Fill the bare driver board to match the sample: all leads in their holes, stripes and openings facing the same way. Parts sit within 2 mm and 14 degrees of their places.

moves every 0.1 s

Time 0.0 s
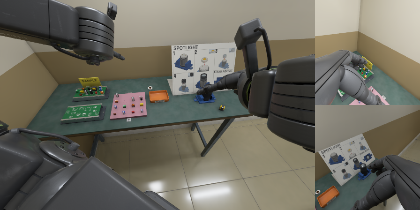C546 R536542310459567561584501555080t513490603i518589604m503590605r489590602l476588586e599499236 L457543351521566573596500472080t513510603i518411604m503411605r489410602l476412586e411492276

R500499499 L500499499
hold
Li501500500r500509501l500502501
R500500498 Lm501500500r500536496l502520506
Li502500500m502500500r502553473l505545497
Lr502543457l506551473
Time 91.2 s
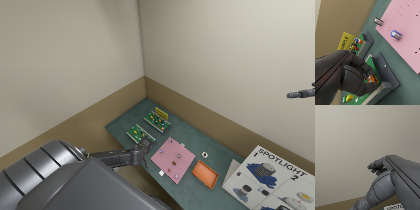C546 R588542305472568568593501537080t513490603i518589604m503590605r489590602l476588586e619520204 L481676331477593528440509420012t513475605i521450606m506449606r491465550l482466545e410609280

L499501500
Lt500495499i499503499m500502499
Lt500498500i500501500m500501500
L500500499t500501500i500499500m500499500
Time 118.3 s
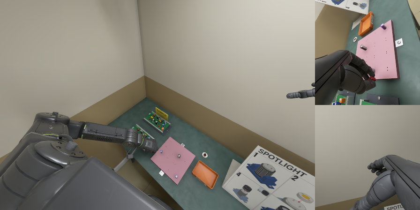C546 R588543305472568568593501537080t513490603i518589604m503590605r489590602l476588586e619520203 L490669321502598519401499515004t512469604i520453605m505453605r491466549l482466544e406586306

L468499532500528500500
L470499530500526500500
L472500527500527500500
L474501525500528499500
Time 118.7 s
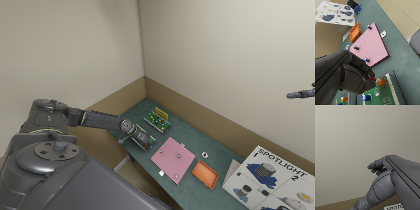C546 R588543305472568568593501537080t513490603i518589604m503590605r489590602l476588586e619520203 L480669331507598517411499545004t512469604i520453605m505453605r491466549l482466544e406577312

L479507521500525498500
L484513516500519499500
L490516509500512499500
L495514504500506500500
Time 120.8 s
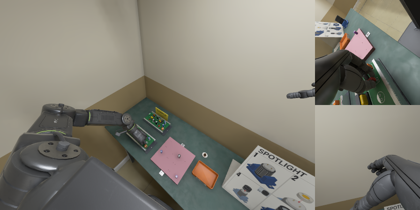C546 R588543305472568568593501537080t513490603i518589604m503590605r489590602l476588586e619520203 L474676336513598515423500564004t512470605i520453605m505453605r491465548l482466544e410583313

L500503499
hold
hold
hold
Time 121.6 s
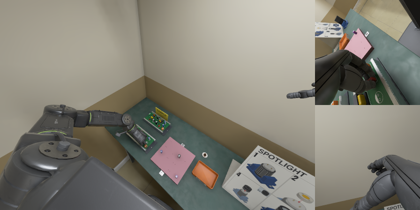C546 R588543305472568568593501537080t513490603i518589604m503590605r489590602l476588586e619520203 L474677337514598514424501565005t512470605i520453606m506452606r491465548l482466544e411584313

Lt500501500i500499500m500499500
Lt500502500i500498500m500498500
Lt500502500i500497500m500497500
Lt500505500i500493500m500494500r500500501l500500501
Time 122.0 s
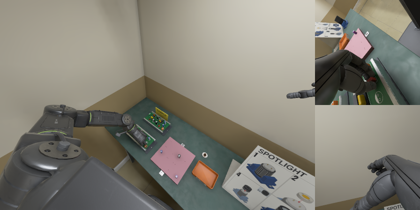C546 R588543305472568568593501537080t513490603i518589604m503590605r489590602l476588586e619520203 L474677337513598514424501565010t512473605i520451605m506450605r491465548l482466544e411584313

Li500493500r500500503l500502502
Lt501502499i500493500r500501503l500501504
Lr500502503
Lr500502503l501500503
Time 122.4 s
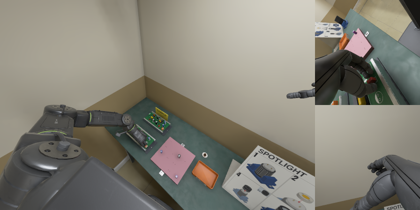C546 R588543305472568568593501537080t513490603i518589604m503590605r489590602l476588586e619520203 L474677337513598514424501565018t513475604i520443605m506445605r492466552l482467548e411584313

Li500501500
L500499499r500500502
L500495499l500500501
L502489498500501500500t500504500i500498500m500496500r500500501l500500501
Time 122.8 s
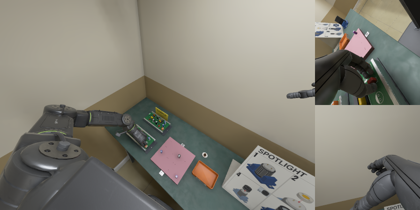C546 R588543305472568568593501537080t513490603i518589604m503590605r489590602l476588586e619520203 L475676336513598514424501565018t513475604i520444605m506445605r492467554l482467549e411584313

L510480495501506500500t500505500i500496500m500495500r500500501
L521475492501513499500
L538476486502522498500r500499501
L553482481502531497500
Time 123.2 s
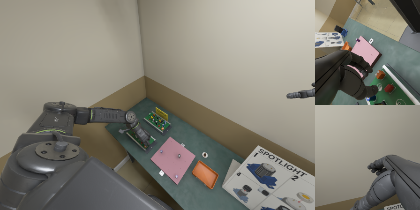C546 R588542305472568568593501537080t513490603i518589604m503590605r489590602l476588586e619520203 L483669334517598513435501576027t513480604i520441605m506440605r492466555l482467550e411582315

L566489477503538496500e549518523
L572495475503543495500
L575498474502544495500
L575499473501545494500
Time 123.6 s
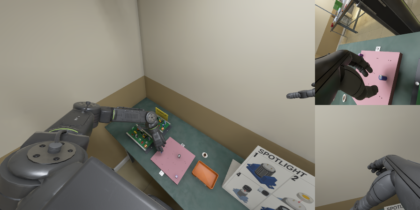C546 R588543305472568568593501537080t513490603i518589604m503590605r489590602l476588586e619520203 L503668327526596507472501596027t513480604i520441605m506440605r492466555l482467550e429589322

L573500474501543495500
L568502476500540495500e588510507
L556508480500533496500e581502503
L542514485500524497500e568497499
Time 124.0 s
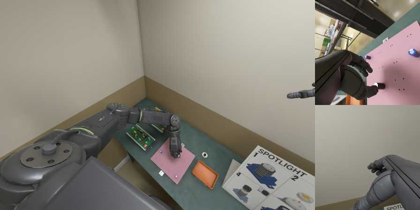C546 R587542305472568568593501537080t513490603i518589604m503590605r489590602l476588586e618520203 L528669318532594491523501597027t513480604i520441605m506440605r492466555l482467550e457593325

L524515491501514498500e545499496
L511513496
L502508498501502499500
hold
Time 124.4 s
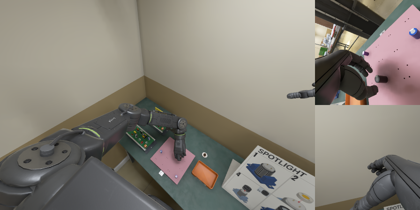C546 R587543305472568568593501537080t513490603i518589604m503590605r489590602l476588586e618520203 L533673316532594489531500595027t513480604i520441605m506440605r492466555l482467550e468593324

hold
L499499500500500500500
L499499500
hold
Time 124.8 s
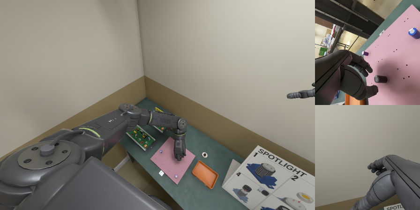C546 R587543305472568568593502537080t513490603i518589604m503590605r489590602l476588586e618520203 L533673317532594489531500595027t513480604i520441605m506440605r492466555l482467550e468594324

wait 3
L498500500
hold
hold
L498499499
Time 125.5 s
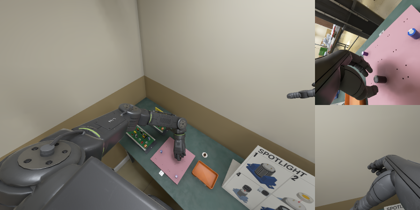C546 R587542305472568568593501537080t513490603i518589604m503590605r489590602l476588586e619520203 L533674317532594489531500595027t513480604i520441605m506440605r492466555l482467550e468594324

hold
hold
hold
L499502500
L498505500
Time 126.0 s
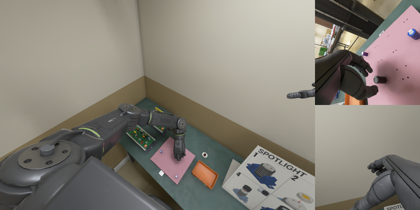C546 R587542305472568568593501537080t513490603i518589604m503590605r489590602l476588586e619520203 L533674317532594489531500595027t513480604i520441605m506440605r492466555l482467550e468594324

L498509500
L498511499t500498500i500502500m500503500
L499511499t500496500i500504500m500506500
L499509499i500504500
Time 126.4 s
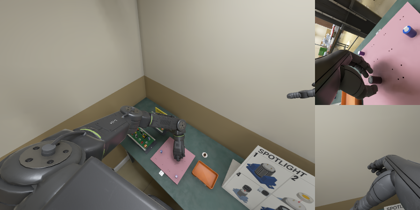C546 R587542305472568568593501537080t513490603i518589604m503590605r489590602l476588586e619520203 L532677317532594489531500595023t513478604i520442605m506443606r492466555l482467550e470596322

Lt500496500i500505500m500506499
Li500505500m500506499
Lt500497500i500505500m500505500
Lt500497500i500505500m500504500
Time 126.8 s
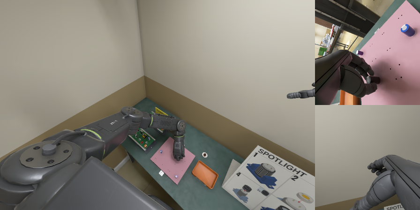C546 R587542305472568568593501537080t513490603i518589604m503590605r489590602l476588586e619520203 L532679317532594489531500595012t513475604i520449605m506450605r492466555l482467550e470596321

Lt500501500i500505500m500499500
hold
Lt500495499i499502499m499503499
Lt501489497i499503498m499506498r500500498l500500498
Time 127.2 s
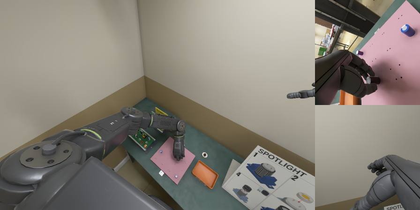C546 R587542305472568568593501537080t513490603i518589604m503590605r489590602l476588586e619520203 L532678317532594489531500595011t513475604i520451605m505451605r492466555l482467550e470596322

L499497500t501492498i499501499m500504499
L499492499t501493498i499503499m500503499r500500497l501500498
L499485499t501492498i499504499m500504499l501499498
L499477499m500505498r500500498
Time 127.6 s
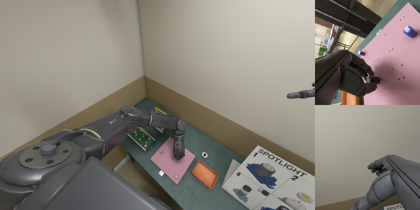C546 R587543305472568568593501537080t513490603i518589604m503590605r489590602l476588586e618520203 L532676317532594489531500595010t513474604i520450605m505451605r492466552l483467547e469595322

L497474500500498500500t500491498r500500498l500500498
L495477501500495500500r500500498l500500498
L492484502500491500500i499505498r500500498e481491508
L489492503500487499500t501489497m499505498r500500498l500499498e478494506
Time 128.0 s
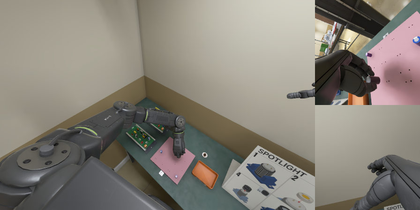C546 R587543305472568568593501537080t513490603i518589604m503590605r489590602l476588586e619520203 L531669317533594492525500597009t513474604i520451605m506452605r492466550l482467545e463592326

L486496504500482499500r500499498e473496505
L483499504499478499500m499506497
L480499506499473500500r500499499l500499499
L477500507500469500500
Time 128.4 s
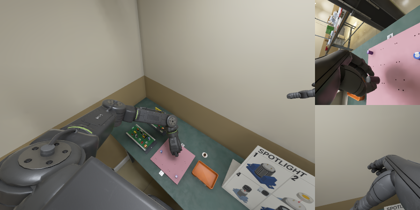C546 R587543305472568568593502537080t513490603i518589604m503590605r489590602l476588586e619520203 L526668319534594501499500600009t513473604i520451605m505452605r492465548l482465543e453591326

L474500508500464500500t500489496i499506498r500499499
L472499509500460499500t500488496e447491494
L469499510500457499500e448488493
L468499511500455499500r499499499
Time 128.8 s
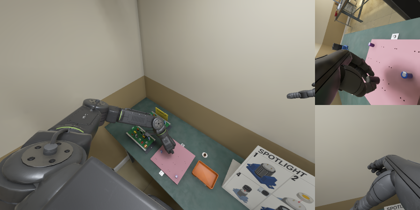C546 R587543305472568568593501537080t513490603i518589604m503590605r489590602l476588586e619520203 L518669323531594514460499592009t512473604i520451605m505452605r492464547l482465543e436588325

L468500511501454500500
L468500511501453500500
L470499509500454500500e463493484
L471498509499454499500e459509470
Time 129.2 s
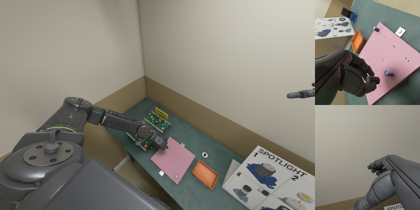C546 R588542305472568568593501537080t513490603i518589604m503590605r489590602l476588586e619520203 L506669328517594530415498553009t512473604i520451605m505452605r491464547l482465543e422583321

L472498509500454499500
L470499512501453499500
L469499514502453500500
L468500516502453500500
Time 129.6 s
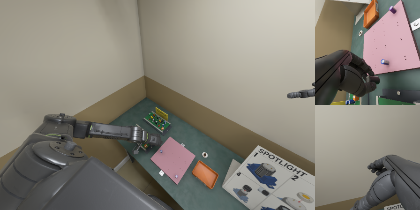C546 R588542305472568568593501537080t513490603i518589604m503590605r489590602l476588586e619520203 L496668331500594534400499504009t512473604i520451605m505452605r491464547l482465543e410590308

L468500516501452500500
L468500516501452500500
L468500515501452501500
L469500514501453502500
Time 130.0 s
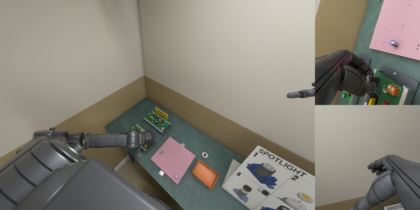C546 R588542305472568568593501537080t513490603i518589604m503590605r489590602l476588586e619520203 L487668336485594530409499458009t512473604i520451605m505452605r491464547l482465543e405596296

L470500513501456502500
L473500512501459502500
L476500511501464501500
L479501509500468501500
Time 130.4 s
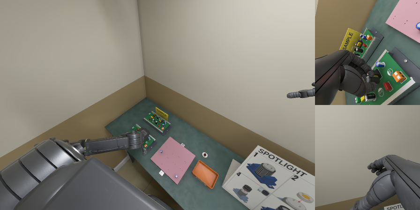C546 R588542305472568568593501537080t513490603i518589604m503590605r489590602l476588586e619520204 L476668340472594519442499419009t512473604i520451605m505452605r491464547l482465543e407603289

L481501507500473501500
L484501505499477502500
L487503504500482502500
L491507503500487501500
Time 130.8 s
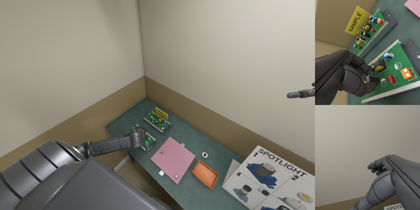C546 R588542305472568568593501537080t513490603i518589604m503590605r489590602l476588586e619520204 L472668342467594511462498408009t512473604i520451605m505452605r491464547l482465543e409607286

L494510502500492501500
L496511500e505504500
L498508499500498500500e503501501
L499504499
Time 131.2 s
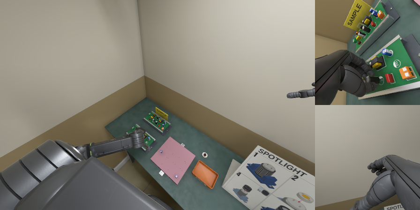C546 R588542305472568568593501537080t513490603i518589604m503590605r489590602l476588586e619520203 L470672343466594509469498405009t512473604i520451605m505452605r491464547l482465543e411608286

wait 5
L500499499
hold
hold
L500501499500500499500
L499502500501500498500
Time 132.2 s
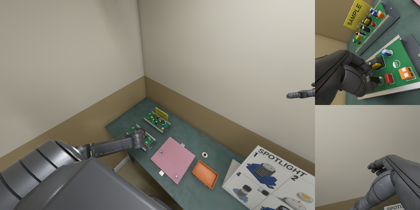C546 R588543305472568568593501537080t513490603i518589604m503590605r489590602l476588586e619520204 L470672343467594509469498405009t512473604i520451605m505452605r491464547l482465543e411608286

L499504500
L499504500
L499504499500500499500
L499503499
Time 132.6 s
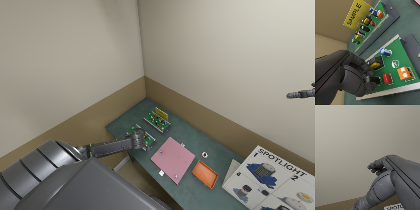C546 R588543305472568568593501537080t513490603i518589604m503590605r489590602l476588586e619520204 L470674343468594510469499405009t512473604i520451605m505452605r491464547l482465543e411609285

hold
hold
L499498499
L499496498500499500500
L498496499
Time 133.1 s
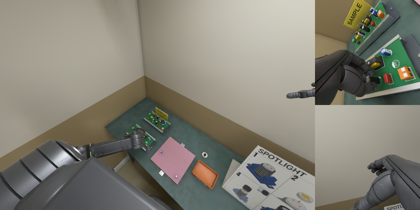C546 R588543305472568568593501537080t513490603i518589604m503590605r489590602l476588586e619520204 L470673343468594509469499405009t512473604i520451605m505452605r491464547l482465543e411608285

hold
L499500499
L500503499
L500504499
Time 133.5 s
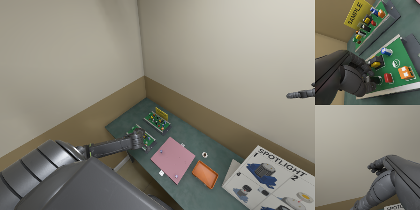C546 R588543305472568568593501537080t513490603i518589604m503590605r489590602l476588586e619520204 L470674343468594509470499405009t512473604i520451605m505452605r491464547l482465543e411608285

L500504499m500507497
hold
hold
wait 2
L499500499
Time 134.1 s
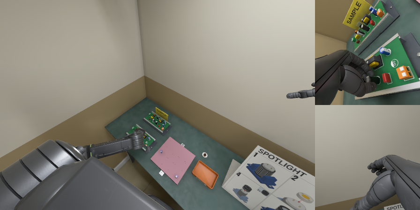C546 R588543305472568568593501537080t513490603i518589604m503590605r489590602l476588586e619520204 L470674343468594509470499405009t512473604i520451605m505452605r491464547l482465543e411609285

L499501499t501491498i499504499m500505498
Lt500497499i500501499m500502499
Lt500501500i500499500m500499500
Lt500501500i500499500m500499500
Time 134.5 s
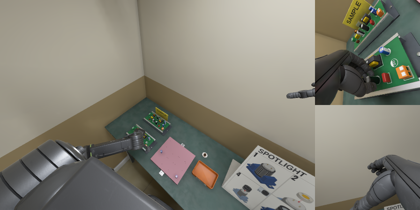C546 R588543305472568568593501537080t513490603i518589604m503590605r489590602l476588586e619520204 L470675343468594509470499405011t512474604i520450605m505451605r491464547l482465543e411609285

Lt500502500i500498500m500498500
Lt500502500i500498500m500498500
Lt500502500i500497500m500497500
Lt500501500i500498500m500498500
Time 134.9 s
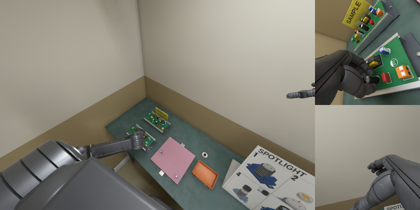C546 R588543305472568568593501537080t513490603i518589604m503590605r489590602l476588586e619520204 L470675343468594509470499405015t512476604i520448605m505449605r491464547l482465543e411609285

Lt500499500i500498500
L500499500t500499500
L500498500
L500495500i500498501
L500490499
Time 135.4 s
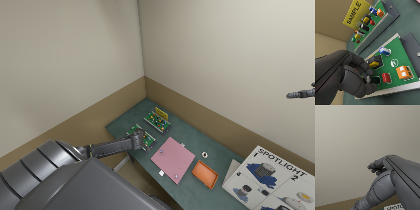C546 R588543305472568568593501537080t513490603i518589604m503590605r489590602l476588586e619520204 L470675343468594509470499405016t512476604i519447605m505447605r491464547l482465543e411609285

L503485497500501500500i500499500m500498500r500500501l500500501
L509482493500503500500t500501500r501503503l500500503
L527485483499509498500r500501504l501502504
L546491472498515495500t501503500i500497500m500497500r500502504l500501503
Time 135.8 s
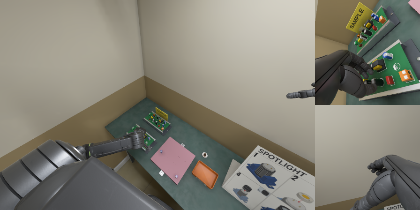C546 R588543305472568568593501537080t513490603i518589604m503590605r489590602l476588586e619520203 L473669341469595510467499406018t512476604i520446605m505445605r492466550l482466546e411608285

L564497462497521493500r500500505l501502503
L572502458496524492500e527519498
L570509459496523493500t500501500l501501502e530519499
L560515465496520493500r500500502
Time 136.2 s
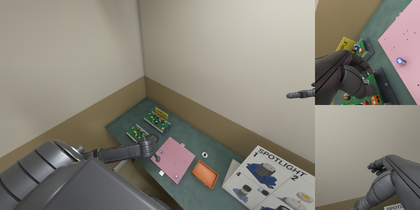C546 R588543305472568568593501537080t513490603i518589604m503590605r489590602l476588586e619520204 L495670329479597513444499417023t513479604i520443605m505443605r492466554l482468549e419614284

L540517476497514495500l500500501
L521515486
hold
L501504498
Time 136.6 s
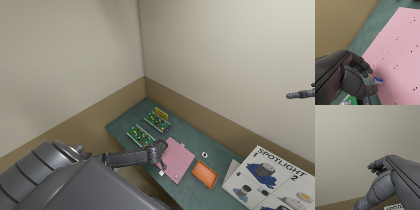C546 R588543305472568568593501537080t513490603i518589604m503590605r489590602l476588586e619520204 L506675323484598513435500424023t513479604i520443605m505443605r492466556l482468550e424618283

hold
hold
hold
L500502500500499500500
L500505501501498500500
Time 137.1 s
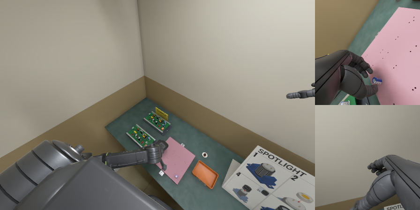C546 R588543305472568568593501537080t513490603i518589604m503590605r489590602l476588586e619520204 L506675323485598513435500424023t513479604i520443605m505443605r492466556l482468550e424618283

L500509501
L500511500t500498500i500502500m500503500
L499511499500499500500t500495500i500504500m500505500
L499509499i500504500
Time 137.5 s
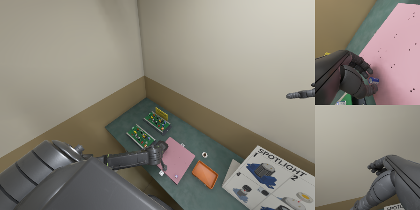C546 R588543305472568568593501537080t513490603i518589604m503590605r489590602l476588586e619520204 L506679323484598513436500423019t513477604i520445605m505445605r492466556l482468550e426619282

Lt500496500i500505500m500505500
Lt500496500i500505500m500505500
Lt500496500i500505500m500505500
Lt500496500i500505500m500505500
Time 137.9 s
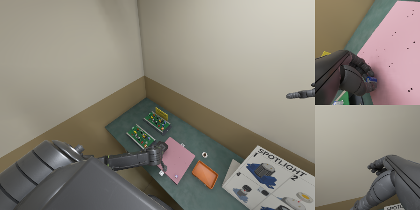C546 R588543305472568568593501537080t513490603i518589604m503590605r489590602l476588586e619520204 L506680323484598513437500423009t513472605i520451605m505451606r492466556l482468550e426619282

Lt500501500i500505500m501500500
Li500506500
Lt500494498i500502499m500504498r500500499
Lt501488497i499502498m499507497r500500497l500499498
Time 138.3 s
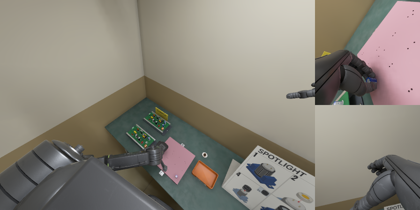C546 R588543305472568568593501537080t513490603i518589604m503590605r489590602l476588586e619520204 L506680323484598513437500423007t513473605i520454606m506451606r492466556l482468550e426619282

L499497499t501487497l501500498
L499493499t501489497i499503499l501500498
L499485500t500491497r500500498l501500498
L499477500500501500500i499504498r500500498
